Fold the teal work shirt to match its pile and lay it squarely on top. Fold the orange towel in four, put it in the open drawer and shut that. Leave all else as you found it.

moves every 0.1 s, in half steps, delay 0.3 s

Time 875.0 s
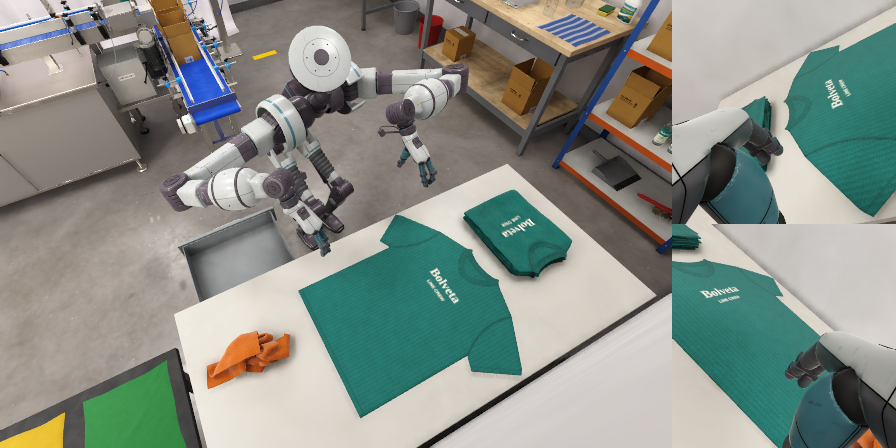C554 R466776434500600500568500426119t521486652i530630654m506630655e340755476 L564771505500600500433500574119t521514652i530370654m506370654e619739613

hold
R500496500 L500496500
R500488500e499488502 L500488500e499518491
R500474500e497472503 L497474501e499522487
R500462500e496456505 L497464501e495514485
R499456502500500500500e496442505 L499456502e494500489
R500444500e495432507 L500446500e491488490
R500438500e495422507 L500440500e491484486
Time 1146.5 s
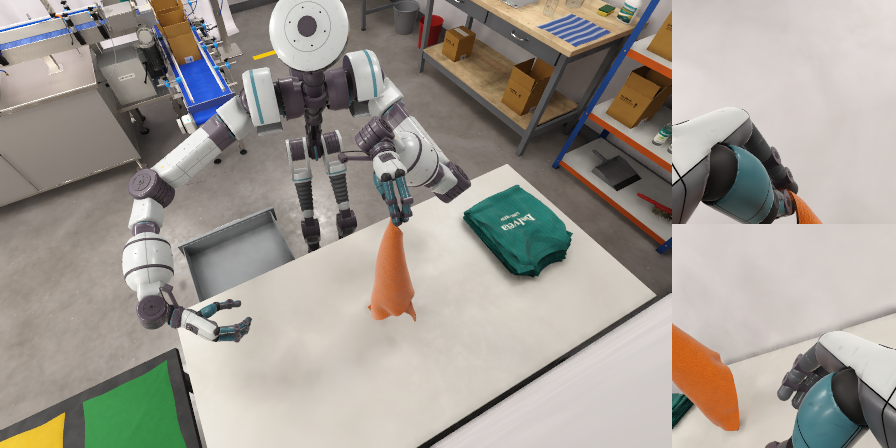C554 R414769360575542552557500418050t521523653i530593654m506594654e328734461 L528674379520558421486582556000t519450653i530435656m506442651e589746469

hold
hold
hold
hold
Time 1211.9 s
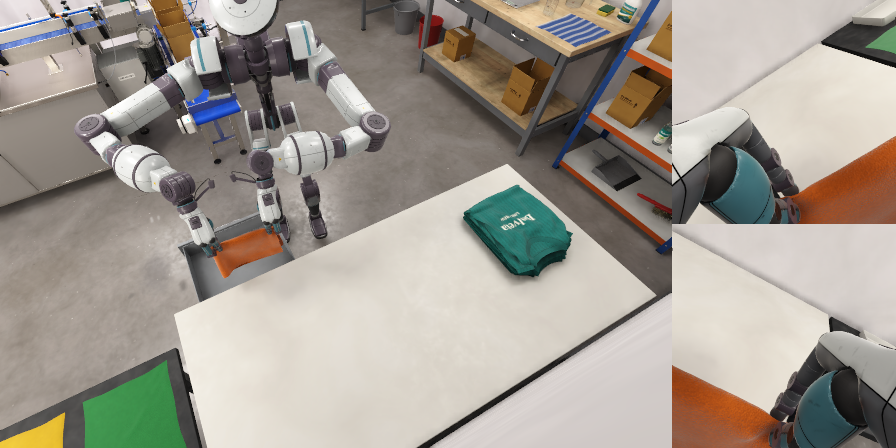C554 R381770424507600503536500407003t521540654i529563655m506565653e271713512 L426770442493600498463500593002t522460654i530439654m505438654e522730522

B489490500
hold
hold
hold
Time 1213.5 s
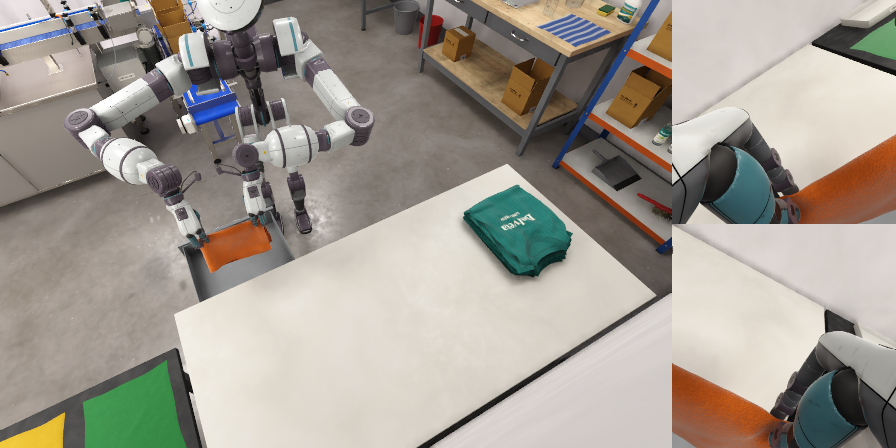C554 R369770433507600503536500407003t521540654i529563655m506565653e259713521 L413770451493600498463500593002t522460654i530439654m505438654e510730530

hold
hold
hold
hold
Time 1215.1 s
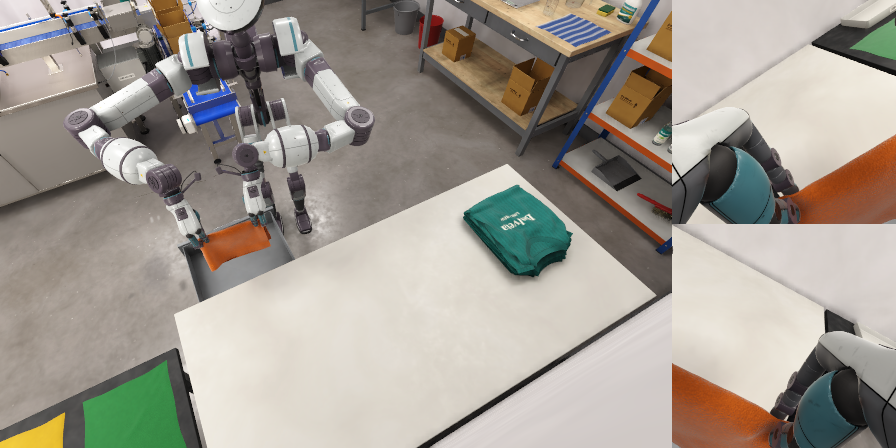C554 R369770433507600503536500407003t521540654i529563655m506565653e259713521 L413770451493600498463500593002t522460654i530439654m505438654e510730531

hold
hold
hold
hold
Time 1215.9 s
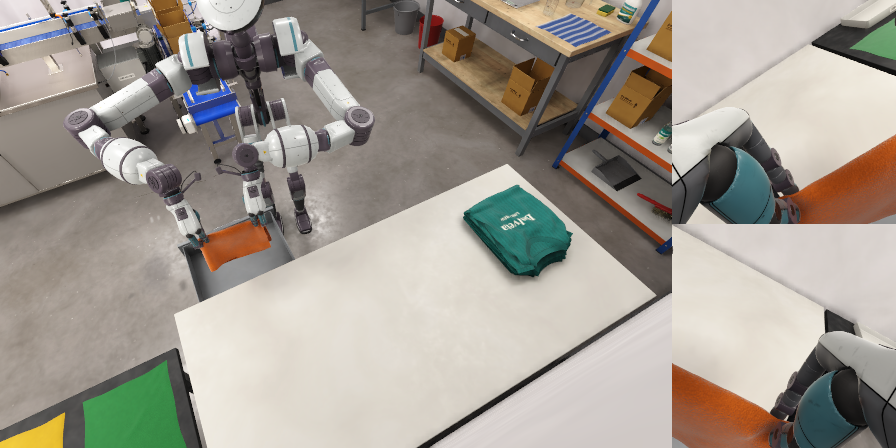C554 R369770433507600503536500407003t521540654i529563655m506565653e259713521 L413770451493600498463500593002t522460654i530439654m505438654e510730530

hold
hold
hold
hold
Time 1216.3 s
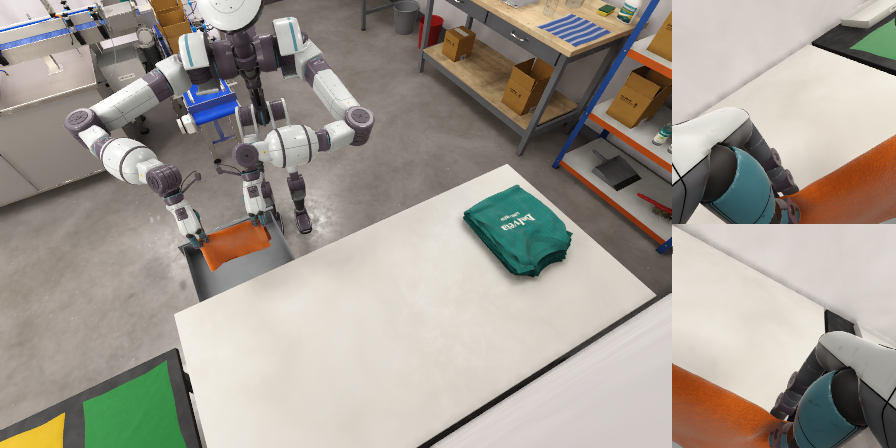C554 R369770433507600503536500407003t521540654i529563655m506565653e259713521 L413770451493600498463500593002t522460654i530439654m505438654e510730531

hold
hold
hold
R502508496 L502508496
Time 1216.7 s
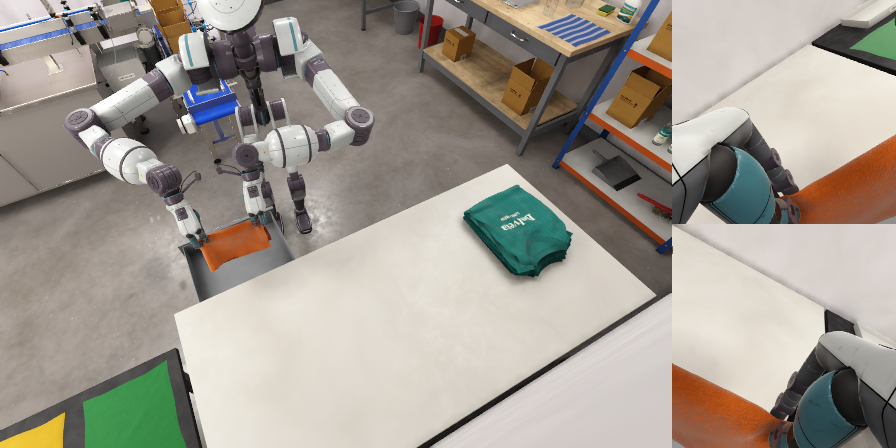C554 R369770433507600503536500407003t521540654i529563655m506565653e259713521 L413770451493600498463500593002t522460654i530439654m505438654e510730530

R503516490500498500500 L503516492
R506528483 L504528485500498500500
R508534479500498500500 L506534483
R507542475500498500500 L506542481500496500500
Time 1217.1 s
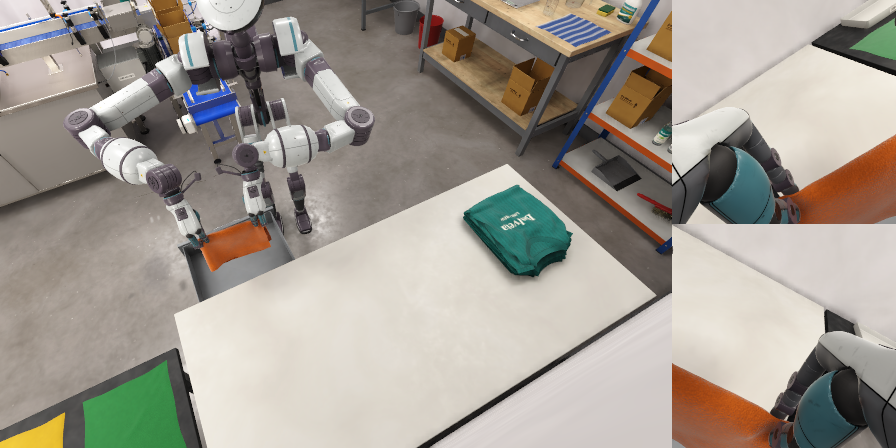C554 R369771432507600503536500407003t521540654i529563655m506565653e259714520 L414771450493600498463500593002t522460654i530439655m505438654e509731531

R507544475498496500500 L508544481
R507544475498496500500 L506546481e494516501
R508546479 L508546481498498498500e494514501
R508548479498498500500 L506548483498496498500e492518503
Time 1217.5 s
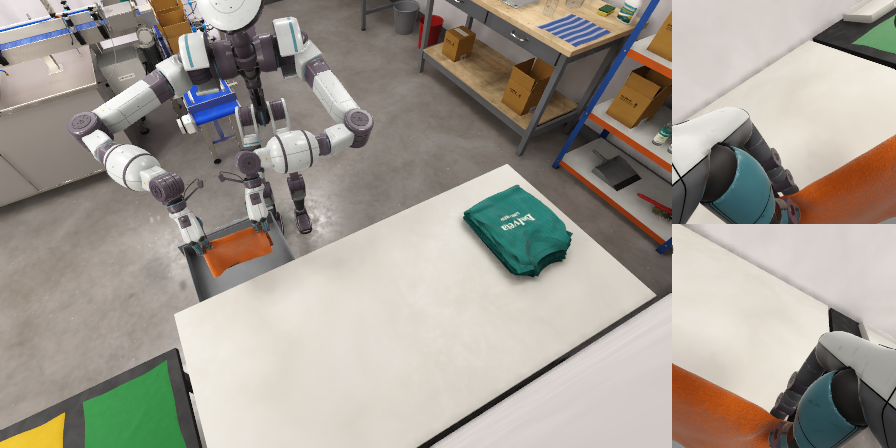C554 R370777429507600503538501407003t521540654i529563655m506565653e261716518 L415777447493600498462499592002t522460654i530439655m505438654e509734531

R510550479498496500500 L506550485500496500500e492522503
R510552479 L506550483t504460484e492522503
R508552479500498500500 L508550483500498500500e494522503
R508548479500498500500 L506548485e492522505
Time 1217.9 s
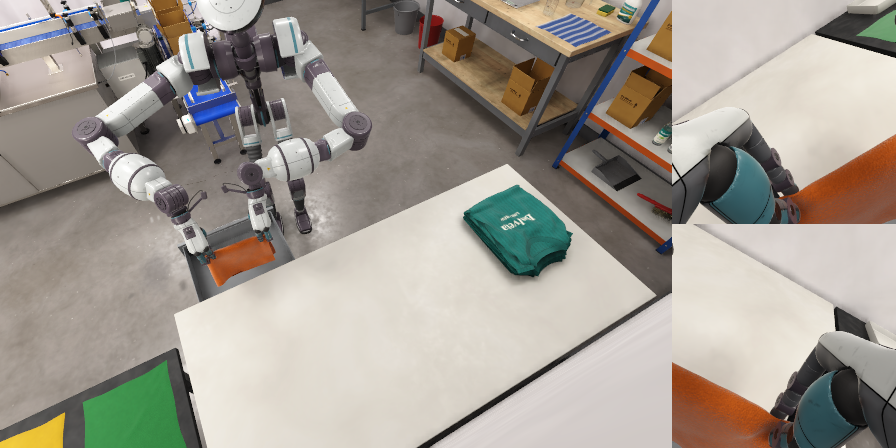C554 R372786424506600503540500408003t521540654i529563655m506565653e265720515 L416787443494600497460500592002t522460654i530439655m505438654e507738531

R506550483500498500500 L507552489498496500500e492522505
R505550487498498500500 L505550491m502511494
R503548494498498500500 L502548496
R496548502496496498500e500514504 L496548504498498498500
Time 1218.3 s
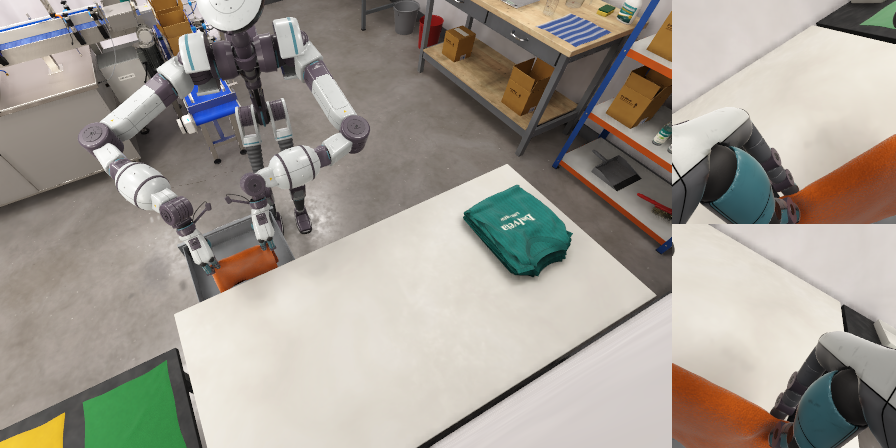C554 R374797420506600503542501409003t521540654i529563655m506565653e269724513 L417797440494600498459499591002t522460654i530438655m505438654e506742532

R491546511494496497500 L492548515496498496500
R486546522494498497500 L485546526494498497500
R483546530494498497500 L481544532494498497500
R483538532494498497500 L482536534492498497500e497524508
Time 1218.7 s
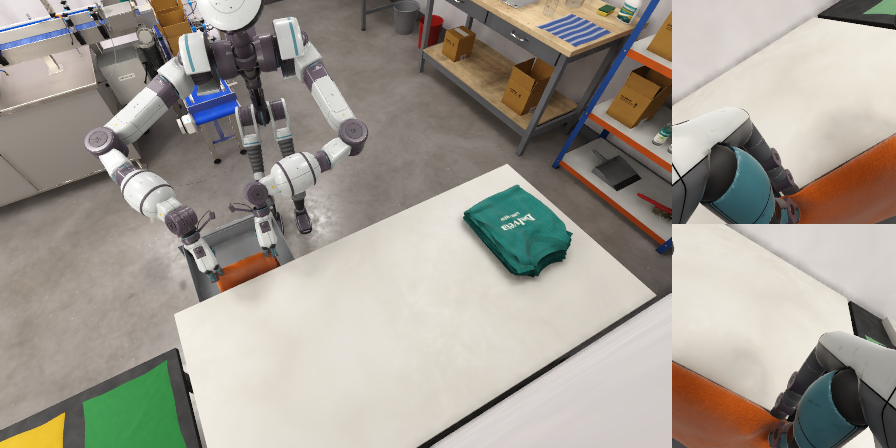C554 R374807418506600503544500410003t521540654i529563655m506565653e272728512 L418807439494600497457500590002t522460654i530438655m507437654e504747533

R482534534494500497500 L482536536494498497500e497520508
R480530538494500497500 L480532540494500497500e497522508
R480528540494500497500 L478528541494500497500e495524509
R479530543494500497500 L479530543494500497500e495524509
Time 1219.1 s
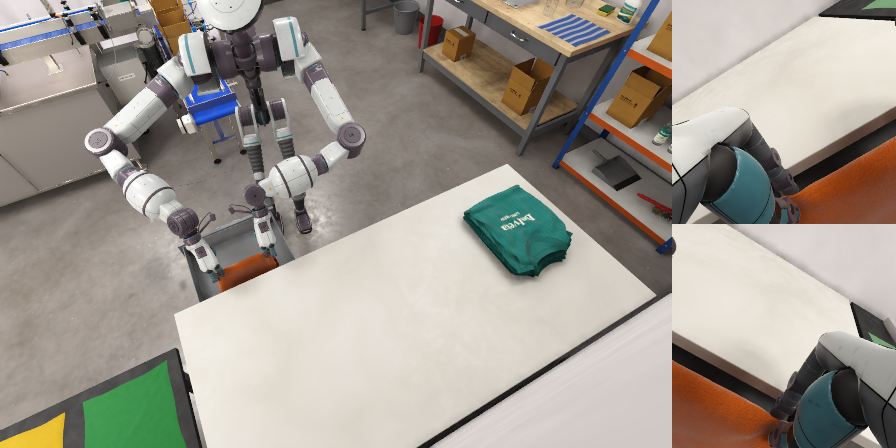C554 R371816423508600498545494411003t521540654i529563655m506565653e267732516 L414816444496600492456506589002t522460654i530438655m507437654e503753535

R479530543494500497500 L479530543494500497500e491524509
R479532543494500497500 L480530540496500496500e491524509
R480532540494500497500 L480532540496500496500e489524509
R480534538496500496500 L480534540496500496500e489524509
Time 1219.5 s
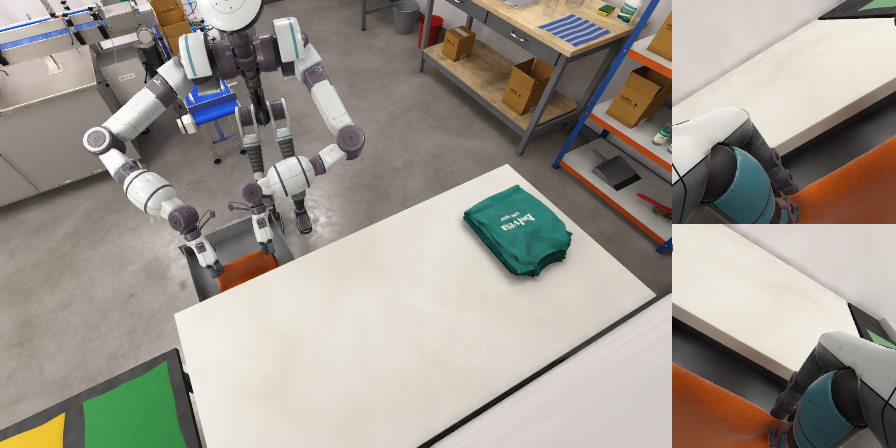C554 R367822431511599494544489411003t521541654i529563655m506565653e261735523 L411822452498599487456511589002t522460654i530438655m507437654e502757537

R480532538496500496500 L480532538496500496500e489524509
R480534540496500498500 L480534538496500496500e487526509
R480532538496500498500 L480534538496500496500e487526509
R482528534496500498500 L482528536496500498500e489522509
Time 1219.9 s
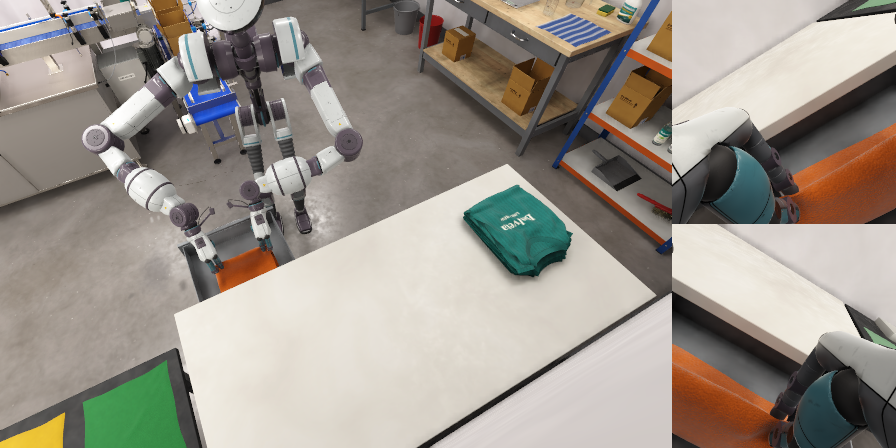C554 R363829440513599489544484412003t521541654i529563655m506565653e255738532 L406829461501598483456516588002t522459654i530438655m507437654e499763539

R483528532496500498500 L484528534496500498500e489520509
R487522526496498498500 L487522526
R490518519 L490516519498500498500
R495512511 L495510511
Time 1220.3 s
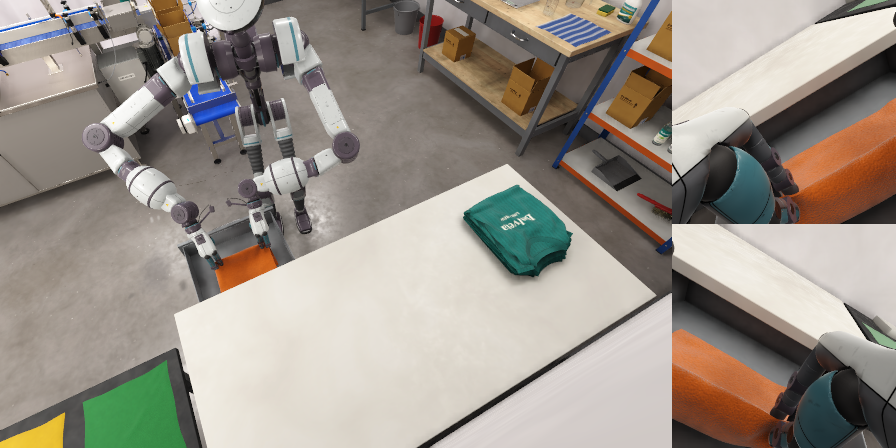C554 R359836447514598486544481412003t521541654i529563655m506565654e251741538 L402836469502598480456519588002t522459654i530438655m507437654e497768541

R500504504500500498500
hold
hold
hold
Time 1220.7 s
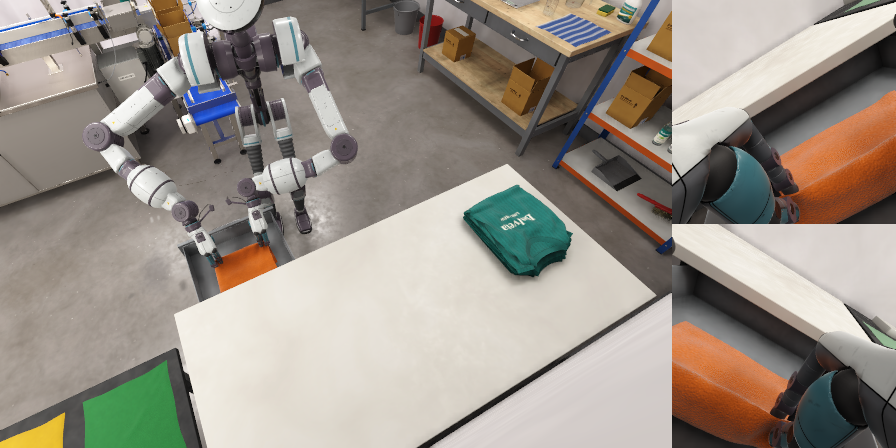C554 R357839451515598485544480413003t521541654i529563655m506565654e250742540 L400838472503598478456521588002t522459654i530438655m507437654e496770542

R495500507 L497500508
R492500515 L494502515
R488500521 L490502521
R488500521 L490500519
R488502519 L490500519e496504498
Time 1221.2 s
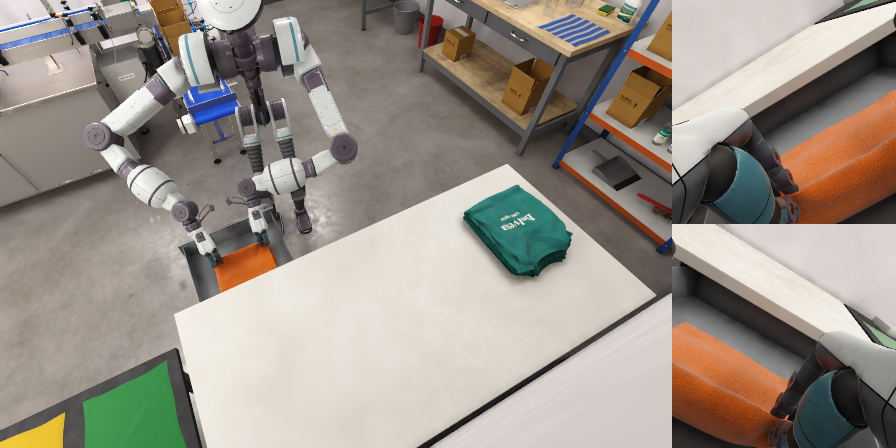C554 R357839451516598485544479413003t521541654i529563655m506565654e250741540 L400838473503598478456521588002t522459654i530438655m507437654e496770542

R490502519500502500500 L490502519e496504498
R490502519 L490502519e494504501
R492500517 L490500519e494506503
R493500513 L493500513e496504502
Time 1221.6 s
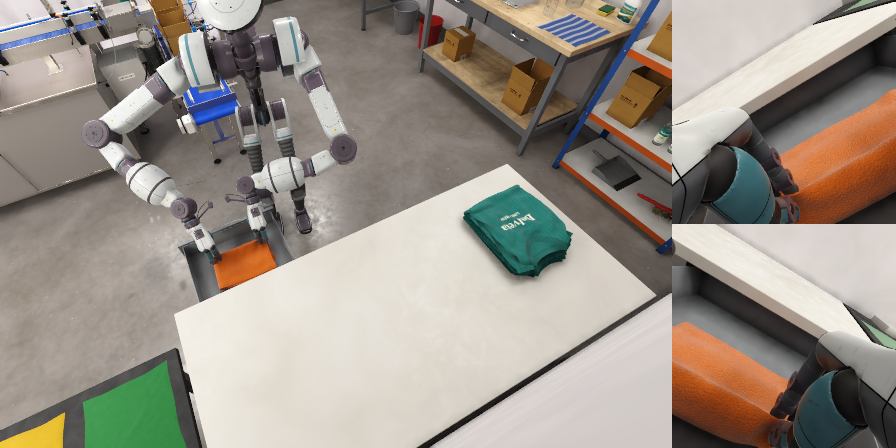C554 R355839455516598485544479413003t521541654i529563655m506565654e248741543 L399839477503598478456521588002t522459654i530438655m507437654e495772543

Le498504500
hold
hold
hold
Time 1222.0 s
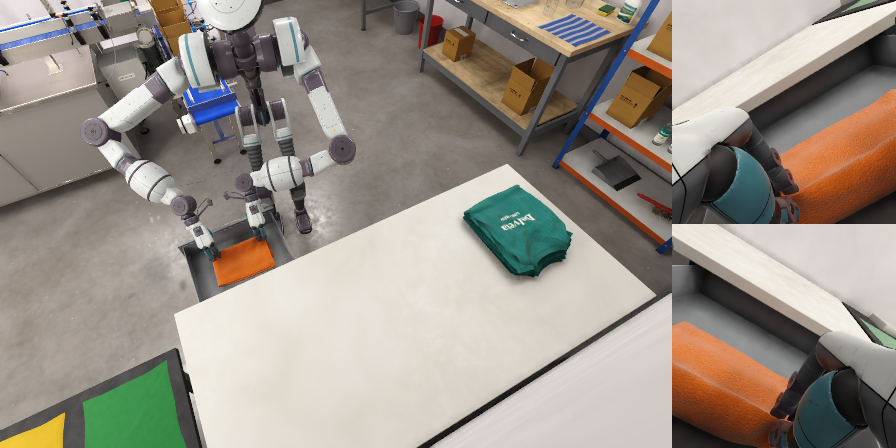C554 R353839459516598485543479412003t521541654i529563655m506565654e246740546 L397839480503598478456521588002t522459654i530438655m507437654e494773543

hold
hold
R500492500502500502500 L498492502502500502500
R498484502504500504500 L498482504504500504500
R498472504506500503500 L496470504506500503500
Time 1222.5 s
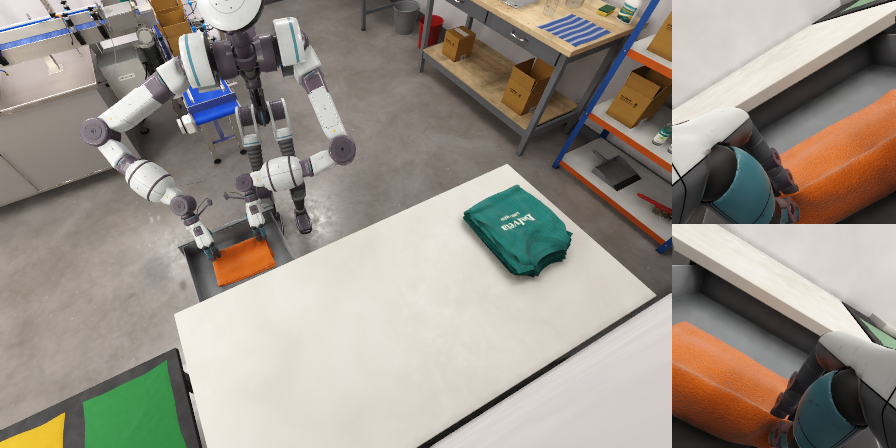C554 R353839459516598485543479412003t521541654i529563655m506565654e246740546 L397839480503598478456521588002t522459654i530438655m507437654e494773543

R497466508509500505500 L497466506508500503500e505484493
R497458508511500505500 L497458506511500505500e507482491
R495454507511500507500 L497454508511500507500e509482491
R497454508513498507500 L495454509513500507500e507486493
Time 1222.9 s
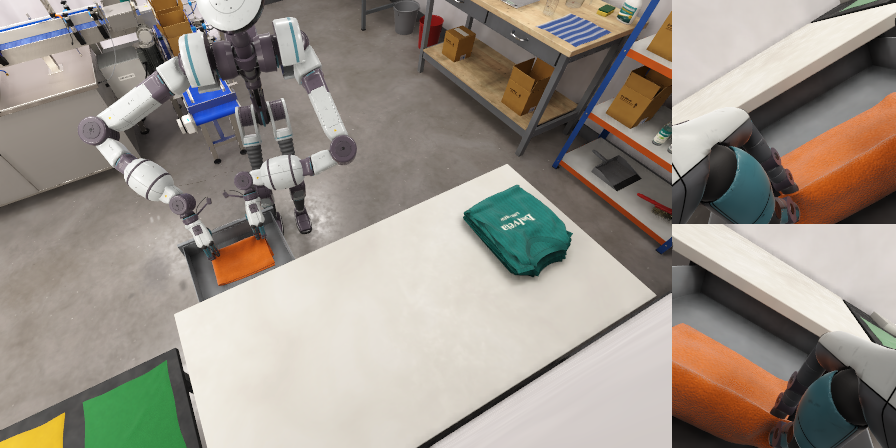C554 R353835459514598488544483412003t521541654i529563655m506565654e245736545 L396835481501598482456517588002t522459654i530438655m507437654e495771543

R497452506515500506500 L495452509515500506500e505484491
R497450508517500508500 L495452507517500508500e505484493
R495454511521500510500 L495454509519500510500e507486493
R497452506521500510500 L495452509521500510500e507486493
